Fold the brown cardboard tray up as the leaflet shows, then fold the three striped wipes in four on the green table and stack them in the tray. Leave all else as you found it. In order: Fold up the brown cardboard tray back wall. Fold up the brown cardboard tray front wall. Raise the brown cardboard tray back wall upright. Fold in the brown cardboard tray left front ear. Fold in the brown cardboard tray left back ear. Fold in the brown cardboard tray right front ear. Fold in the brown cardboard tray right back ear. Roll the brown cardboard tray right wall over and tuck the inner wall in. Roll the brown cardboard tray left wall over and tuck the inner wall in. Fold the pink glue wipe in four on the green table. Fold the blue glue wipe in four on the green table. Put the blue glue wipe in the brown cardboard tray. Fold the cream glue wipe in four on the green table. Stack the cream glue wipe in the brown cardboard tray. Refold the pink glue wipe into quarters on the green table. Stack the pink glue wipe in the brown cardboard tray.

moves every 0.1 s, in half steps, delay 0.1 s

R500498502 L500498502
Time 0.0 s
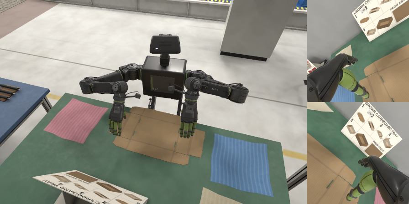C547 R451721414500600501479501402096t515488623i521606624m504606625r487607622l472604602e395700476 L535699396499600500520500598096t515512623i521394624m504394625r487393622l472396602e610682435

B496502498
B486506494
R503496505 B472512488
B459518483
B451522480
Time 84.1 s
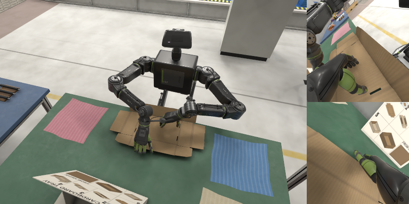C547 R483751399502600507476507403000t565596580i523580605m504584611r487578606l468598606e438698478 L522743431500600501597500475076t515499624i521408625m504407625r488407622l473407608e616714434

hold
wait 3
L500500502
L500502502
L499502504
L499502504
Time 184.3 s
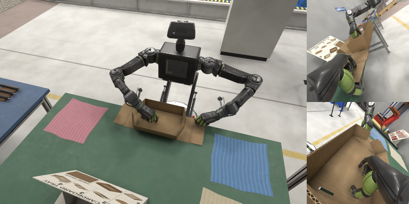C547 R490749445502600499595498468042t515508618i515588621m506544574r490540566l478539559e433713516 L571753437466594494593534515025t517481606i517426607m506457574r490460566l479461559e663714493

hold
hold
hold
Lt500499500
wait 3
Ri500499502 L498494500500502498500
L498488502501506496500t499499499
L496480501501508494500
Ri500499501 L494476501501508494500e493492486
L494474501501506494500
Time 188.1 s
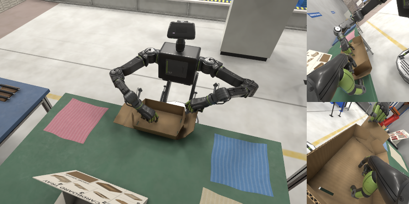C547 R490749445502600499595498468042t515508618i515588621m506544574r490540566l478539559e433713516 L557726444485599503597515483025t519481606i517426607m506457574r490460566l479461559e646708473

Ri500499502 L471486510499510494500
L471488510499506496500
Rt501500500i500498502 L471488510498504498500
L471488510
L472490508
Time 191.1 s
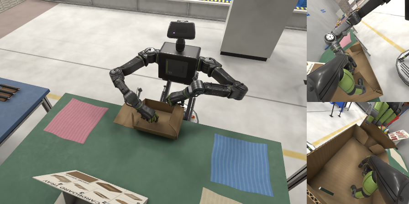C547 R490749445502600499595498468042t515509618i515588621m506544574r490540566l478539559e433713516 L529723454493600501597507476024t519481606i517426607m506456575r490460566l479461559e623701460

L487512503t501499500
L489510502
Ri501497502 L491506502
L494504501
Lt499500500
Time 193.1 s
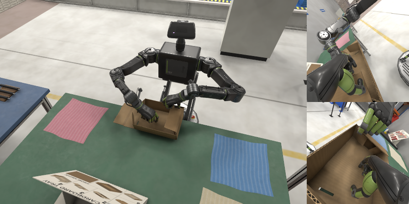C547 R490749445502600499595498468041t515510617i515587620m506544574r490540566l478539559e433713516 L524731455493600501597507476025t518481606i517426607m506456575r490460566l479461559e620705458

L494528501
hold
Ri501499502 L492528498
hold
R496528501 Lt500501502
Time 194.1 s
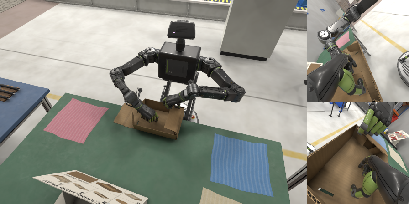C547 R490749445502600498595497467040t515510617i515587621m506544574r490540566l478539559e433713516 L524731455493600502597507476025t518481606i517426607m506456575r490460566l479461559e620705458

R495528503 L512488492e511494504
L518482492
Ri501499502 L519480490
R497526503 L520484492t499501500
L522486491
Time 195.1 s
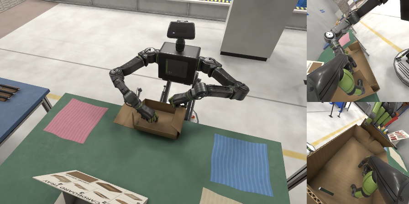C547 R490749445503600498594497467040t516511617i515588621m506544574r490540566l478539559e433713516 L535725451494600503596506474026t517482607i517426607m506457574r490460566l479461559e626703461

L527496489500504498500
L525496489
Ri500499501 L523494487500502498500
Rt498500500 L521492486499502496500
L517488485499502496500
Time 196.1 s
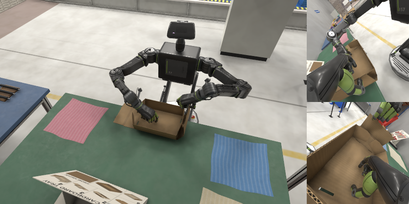C547 R490749445503600498595497467040t514511617i515587621m506544574r490540566l478539559e433713516 L546718444498600502595502469025t517481606i517426607m506457574r490460566l479461559e630701463

L507484487
Rt500500501 L506488491
Ri501499501 L503494495
L500498498
Rt501498500
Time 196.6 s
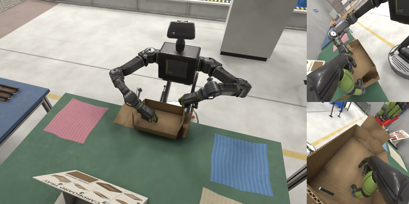C547 R490749445502600498595497467040t515511618i515588621m506544574r490540566l478539559e433713516 L548715442500600502595501468025t517481606i517426607m506457574r490460566l479461559e629699462

Rt500498500
hold
Rt500499500 L504498501502502502500
L510496502503502507500
L516494501503500513500
L520492502502500517500
L522492503504500517500
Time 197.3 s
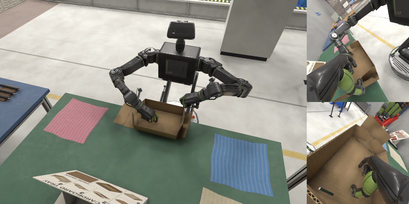C547 R490749445503600498595497468040t515510617i515587621m506544574r490540566l478539559e433713516 L550715442495600503594506467025t517481606i517426607m506457574r490460566l479461559e631700463

L520494502505500515500
L516496501503500513500
L512496503502500509500
L506496501503500505500
Ri500499501 L500500500502500502500
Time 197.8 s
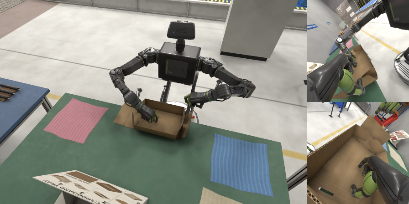C547 R490749445502600498595497468040t515510617i515587621m506544574r490540566l478539559e433713516 L554713443481598506593520468025t517481606i517426607m506457574r490460566l479461559e638704467

L498500500
hold
Ri500499502 Li500500501
Lt500502504i499497506m500500504r500500501
Lt501509513i500487515m499499520r500502512l501501504
Ri500500501 Lt501520517i502476516m498478541r499492537l501499526
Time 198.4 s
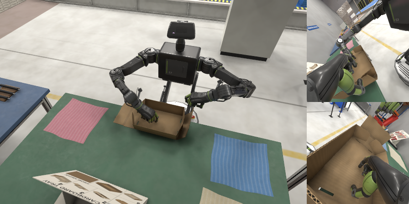C547 R490749445503600498595497468040t515510617i515587621m506544574r490540566l478539559e433713516 L555713443480598507592521468025t517481607i516425609m506457575r490460566l479461560e639704467

Lt498527512i503474509m498445545r495457553l497476546
Rt501499500 Lt498522504i505484502m499446529r498432541l492442540
Lt499511500m500462509l492440518
Lt499505499i502498500m500481500r501475501l495458497
Lr500491498l500485494
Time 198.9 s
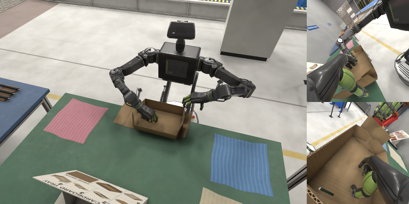C547 R490749445503600498595497468041t515510617i515587621m506544574r490540566l478539559e433713516 L555713443480598507592521468096t516510623i520395624m504403625r487402623l472413609e639704467

Lm500495500l501494497
Ll501497498
Lt500498501i500501501m500501500r500501500l500498499
L498500502t500483502i500512501m500512500r500513500l500508504
L496500501498500498500i500512501
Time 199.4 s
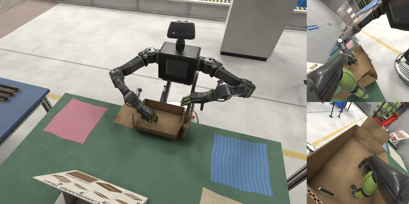C547 R490749445503600498595497468041t515510617i515587621m506544574r490540566l478539559e433713516 L555713443480598507592521468096t515512623i521395624m504394625r487394621l472396602e639704467

Ri501500501 L491500502499500496500i500513501m500512500r500512500
L489502504499500496500t500498500i500503500m500501500r500505500l500505502
L489504504499498496500t501483500i500511501m500506500r500504500l500504502
L489506504t500494500i500502500m500502500
Ri500500501 L491508504t501481498i500509500m500506499
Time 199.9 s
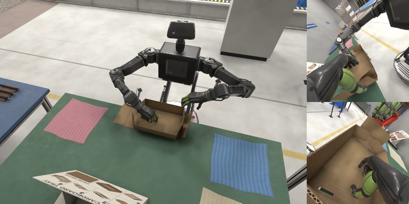C547 R490749445503600498595497468041t515510617i515587621m506544574r490540566l478539559e433713516 L553714444483598506593518468071t515494625i521410626m504407625r487409622l472406607e638704467

L491510502t500509499i500497499m500501500
L493510503
L493512503t499515500
L494510501t500506500
L496506501
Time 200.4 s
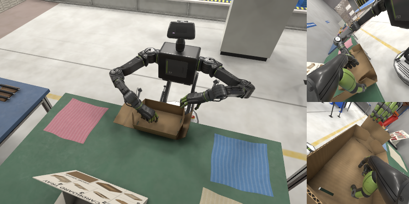C547 R490749445503600498595497468041t515510617i515587621m506544574r490540566l478539559e433713516 L551717445484598506593517469068t515494624i521411625m504410625r487410621l472408608e637705466

L496504501
Ri500501501
hold
L500498500
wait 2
L494498501
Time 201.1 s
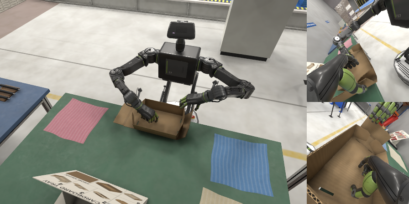C547 R490749445503600498595497468041t515510617i515587621m506544574r490540566l478539559e433713516 L551718445484598505593517469070t515496625i521411625m504410625r487410621l472408608e637705466

L489498502500502498500
L483496504499502496500e487486493
L478496506497500495500
Rt500499500 L476496509497500493500
L476496509497500493500
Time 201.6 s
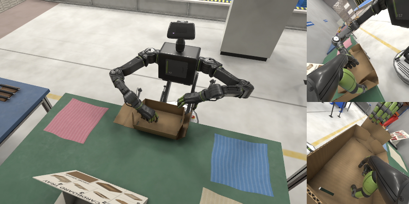C547 R490749445503600498595497468041t515510617i515587621m506544574r490540566l478539559e433714516 L547717446486599504594514468071t515496625i521411625m504410625r487410621l472408608e635703465

L476498507497500493500t500499500
L476498507497500493500
L476498507497500493500
L476500507497500493500t499499500
L478502508498500491500
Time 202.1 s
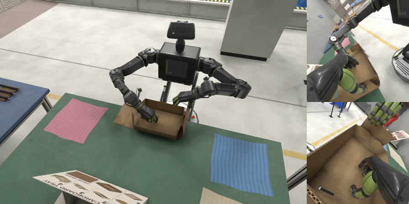C547 R490749445503600498595497468041t515510617i515587621m506544574r490540566l478539559e433714516 L541717448493600502594507467071t515496624i521411625m504410625r487410621l472408608e629701462

L478504508498500491500
Rt500498501 L476504507497500493500
L476504507497500493500t500498500
L478506508497500493500
Ri501500501 L478508508498500491500
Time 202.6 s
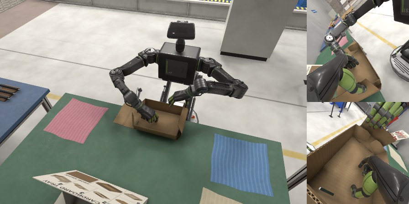C547 R490749445502600498595497468041t515510617i515587621m506544574r490540566l478539559e433714516 L535718450501600500594499467070t515496624i521411625m504410625r487410621l472408608e622698460

L478510508498500491500
Rt500498500 L478510506496500491500
L480512506496500491500
L482514506498500491500
L483518504498500489500t501500500
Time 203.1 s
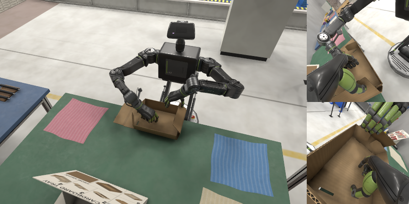C547 R490749445502600498595497468041t515510617i515587621m506544574r490540566l478539559e433713516 L530721452509599497594490467070t515495624i521411625m504410625r487410621l472408608e616696458

L485518503496500489500e480486498
L489516502495500493500e486488499
Rt500497501 L493510503497500495500e490498498
L496508501
Rt500497500 L498504500
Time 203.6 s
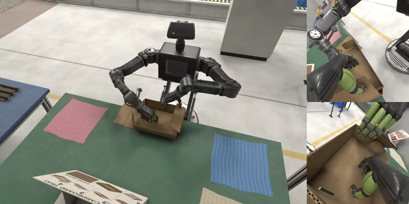C547 R490749445502600498595497467041t515510617i515588621m506544574r490540566l478539559e433713516 L527724453517598494593482468071t515497624i521411625m504410625r487410621l472408608e611694457

Ri500500502 L500502500t500498500
hold
Rt500498500
L500504500
Ri500499501
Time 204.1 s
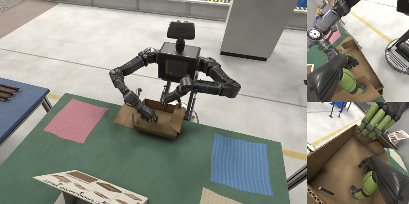C547 R489749445503600498595497468043t515508617i515588621m506544574r490540566l478539559e432714516 L527724453517598494593481468071t515496624i521411625m504410625r487410621l472408608e610694457

Rt500499500 L500508500
L500510500500500498500t500498501
L500512500
Rt500499500 L498510500t501498501
L498512500
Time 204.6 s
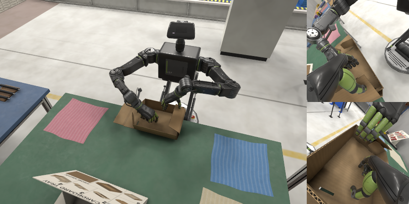C547 R490749445503600498595497468043t515507617i515588621m506544574r490540566l478539559e432714516 L527726453519598494593480468070t514496625i521411625m504410625r487410621l472408608e610695457

Ri501499501 L500512500500498500500
L500512500
L500512500t501499500
L500514500
Rt500498501 L500514500
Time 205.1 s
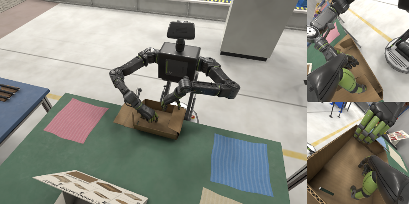C547 R490749445503600498595497468043t515507617i515588621m506544574r490540566l478539559e433714516 L526728453519598493593480469069t514495625i521411625m504410625r487410621l472408608e609695457

L500514500
Rt500498500 L500514500t502499500
L500514500
L500512500502500500500t502499500
L500512500t502499500
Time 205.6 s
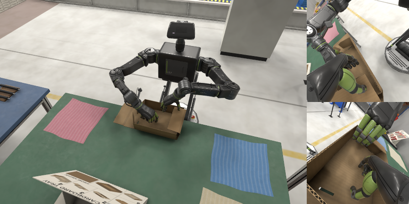C547 R490749445503600498595497468044t515506617i515588621m506544574r490540566l478539559e433713516 L526731453520598493593479469070t515496624i521411625m504410625r487410621l472408608e609697456

Ri501499500 L500512500
L500514500
Rt499499500 L500512500
Ri500498501 L500510500
L502500500t502497500
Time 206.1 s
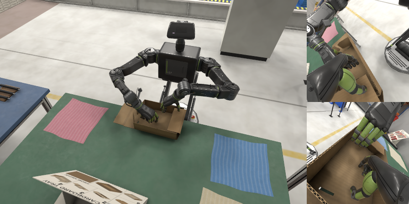C547 R490750445502600499595497467045t515506617i515588620m506544574r490540566l478539559e433713516 L526733453520598493593479469072t515498624i521411625m504410625r487410621l472408608e609698456

Lt502496500
Ri501498502 L502500498
Lt502496501
Ri501498502
hold
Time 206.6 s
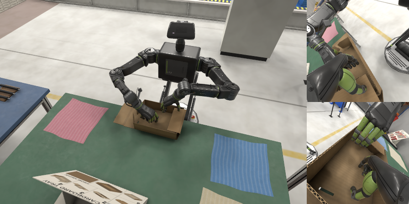C547 R490749445503600498595497468045t514506617i515587621m506544574r490540566l478539559e433713516 L526732453520598494593479469070t515496624i521411625m504410625r487410621l472408608e609698456

Lt502497501
L502502500502500502500t501491500i500509500m500508500r500509500l500508501
Rt500499501 L506500499503500507500t500489500i500513500m500512500r500512500l500512501
L511500498504502511500i500513500m500512500r500512500l500512500
L511498496503500513500t500490500i500512500m500512500r500512500l500511500
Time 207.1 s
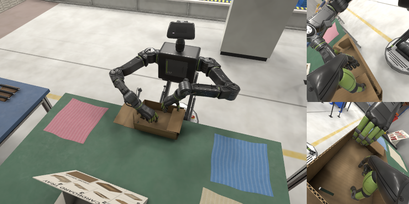C547 R490749445503600498595497467045t514506617i515588621m506544574r490540566l478539559e433714516 L526732453517598494593482468054t514489625i521421625m504419625r487419621l472418610e610698456

L510498494503500513500t501490500i500512500m500512500r500512500l500511500
L508498493506500511500t501490500i500512500m500512500r500512500l500512500
L510498494506500511500t500489500i500510500m500512500r500511500l500511500
L510498494503500513500t500489500i500505500m500506500r500505500l501505500
L508496493503500513500t499494500i500501500m500501500r500504500l501504500
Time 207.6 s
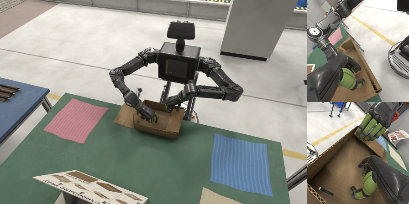C547 R490749445502600498595497467045t514506618i515587621m506544574r490540566l478539559e433713516 L529731452507600498594493468023t516475625i521438625m504437626r487437622l472435609e616702457

L507498495504500511500t500487496i500508498m500505498
L508498493504500511500t502475491i499515495m500509497l500501500
L508498493506500511500t503469486i499518493m500511496
Rt501498500i500498501 L508498493504500509500t502480491i500511496
L506500493t499513505i501493502m500494502
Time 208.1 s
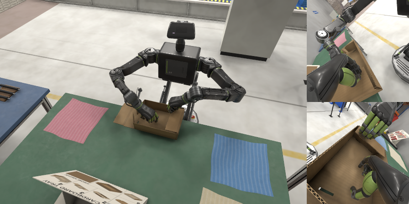C547 R490749445502600498595497467045t514506618i515587621m506544574r490540566l478539559e433713516 L530730451496600502595504468000t515454619i520446623m504447622r487439622l473437609e621705459

L504500493t499514505i501493502
R495526503 L504502491500500498500m500493503
L505502487t499509503
L505502485498500498500
Ri500499501 L505502485498500498500t499507503
